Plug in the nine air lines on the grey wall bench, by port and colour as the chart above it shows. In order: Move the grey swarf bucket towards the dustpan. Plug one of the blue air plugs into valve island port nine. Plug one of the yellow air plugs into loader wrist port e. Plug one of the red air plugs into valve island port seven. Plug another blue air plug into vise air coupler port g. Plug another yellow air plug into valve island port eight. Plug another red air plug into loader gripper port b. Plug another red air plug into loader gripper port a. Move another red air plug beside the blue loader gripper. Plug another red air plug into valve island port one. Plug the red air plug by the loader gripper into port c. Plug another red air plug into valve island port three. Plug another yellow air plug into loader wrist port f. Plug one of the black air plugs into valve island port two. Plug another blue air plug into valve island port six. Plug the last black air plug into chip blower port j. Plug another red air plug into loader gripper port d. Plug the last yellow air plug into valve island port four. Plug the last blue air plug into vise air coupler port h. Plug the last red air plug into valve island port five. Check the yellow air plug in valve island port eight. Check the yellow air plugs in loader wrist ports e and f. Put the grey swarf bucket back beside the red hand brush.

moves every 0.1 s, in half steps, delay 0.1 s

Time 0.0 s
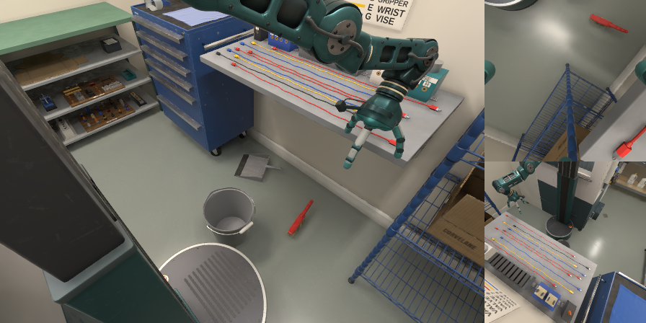C546 R580618373500600500573500568148t500416653i573542653m427542653e535538363

hold
R488512497497502501500t500506500i495497500m505497500
R469532495494506504500t500512500i490494500m510494500
R446556494491510507500t500511500i490494500m510494500
R424570493487512510500t500509500i491495500m509495500
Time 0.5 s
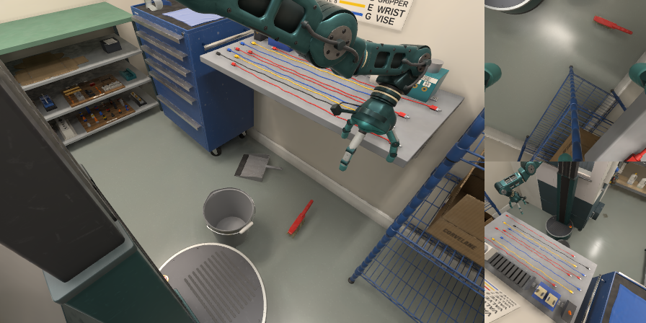C546 R576622372498600497575503566135t500424653i565538653m435538653e534540363

R409580498485512509500t500506500i491495500m509495500
R403580504486512507500t500505500i491495500m509495500
R399580513485510504500t500505500i491495500m509495500
R397576521487508501500t500507500i491495500m509495500
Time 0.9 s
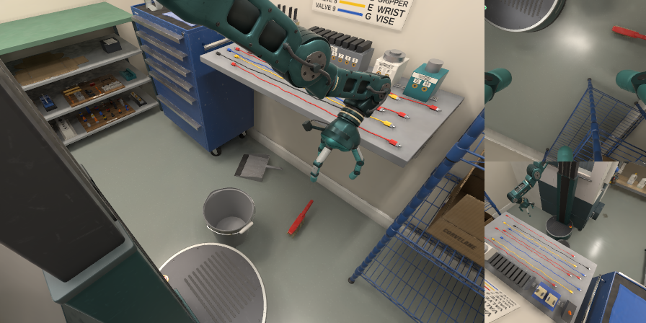C546 R558638372492599488580514559113t500433653i555532653m445532653e526550364

R398574530487508494500t500508500i490495500m510494500
R399572537491506490500t500508500i490494500m510494500
R399566548496504485500t500508500i490494500m510494500
R399562557500504480500t500508500i490494500m510494500
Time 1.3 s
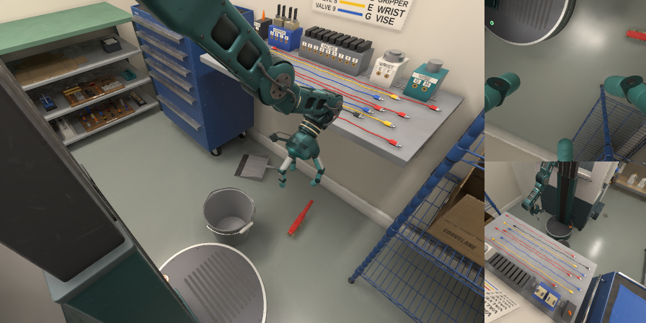C546 R534655380498598479584513553087t500443653i542525653m458524653e506564368

R400556564505504478500t500508500i491495500m509495500
R403548569510504478500t500508500i495497500m505497500
R403538573516504479500t500511500i497498500m503498500
R399530576520504480500t500501499i498499499m502499499
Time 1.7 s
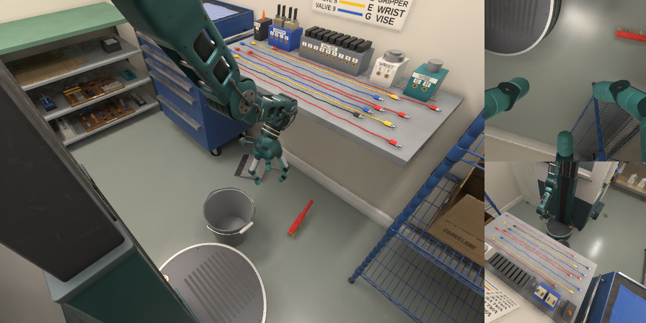C546 R517664391511598482586500551069t500452653i535520653m465520653e493571368

R398522575524504484500t500509498i487492496m513492496
R396512575527504488500t500503500i499500500m501500500
R392504569529504493500t500505501
R389496565530504496500t500503500i501500500m499500500
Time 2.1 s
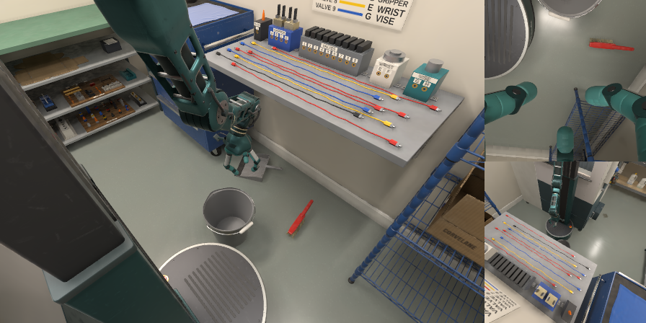C546 R496668407522598497586482547055t500459652i529517651m471517651e478576364

R385488559529506499500t500502500i503502500m497502500
R384482552529506504500i502501500m498501500
R382476545529504508500
R382472536528504512500
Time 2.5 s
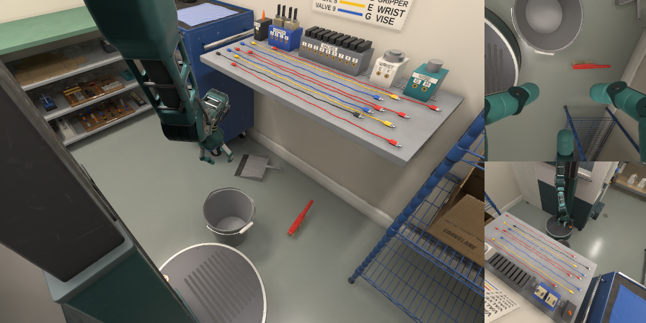C546 R472666418523596515588473539059t500461652i533519652m467519652e468579357

R385468529524504515500
R389466520521504518500
R405468513519502517500
R427472508513500514500
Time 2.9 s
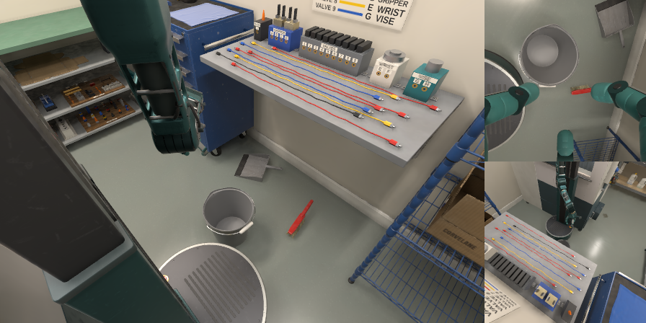C546 R446658423513595530592477532060t500461652i533519652m467519652e464581349

R455482504509500510500
hold
hold
hold
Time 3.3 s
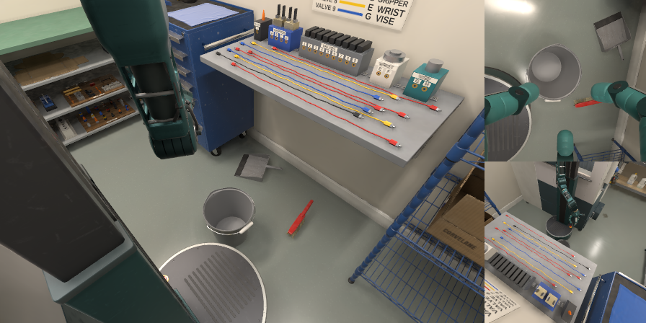C546 R440656424509594533593480531060t500461652i533519652m467519652e463581348

hold
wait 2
R500504500
R500514500e500516500
R499526502e500530500
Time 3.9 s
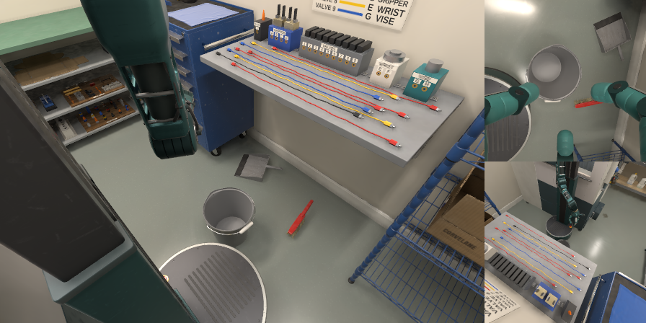C546 R440657424509594533593480531060t500461652i533519652m467519652e463582348

R500536500e500540500
R500544500e500540500
R500554500e499542502
R500552500e499544502
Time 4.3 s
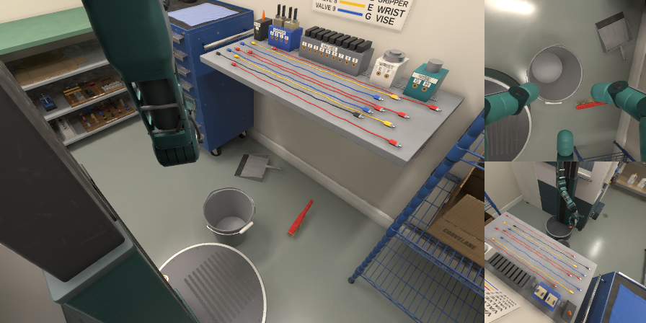C546 R440664424509594533593480531060t500461652i533519652m467519652e463588348

R500548500e499544502
R500544500e500544500
R500544500e500544500
R500540500e500544500
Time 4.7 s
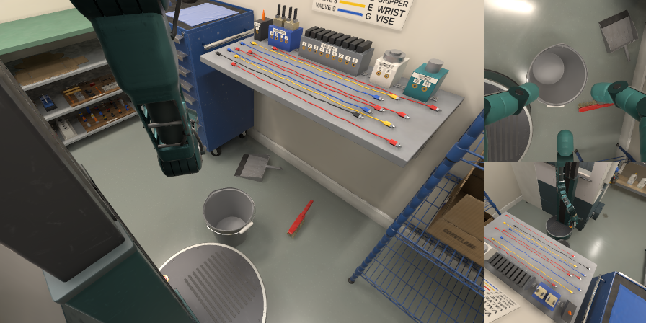C546 R440674424509594533593480531060t500461652i533519652m467519652e463597348

R500542500e500544500
R500544500e500544500
R500544500e500544500
R500544500e500544500
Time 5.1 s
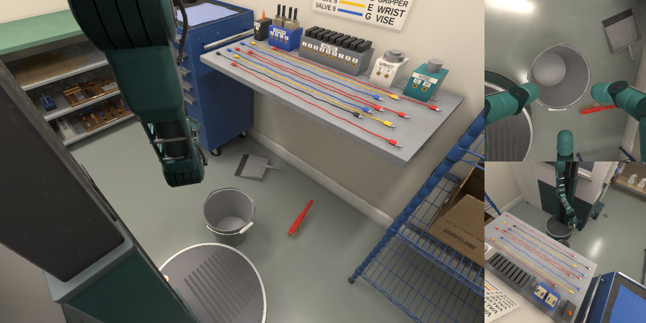C546 R440683424509594533593480531060t500461652i533519652m467519652e463606348

R500542500e500544500
R500542500e500544500
R500544500e500544500
R500544500e500544500
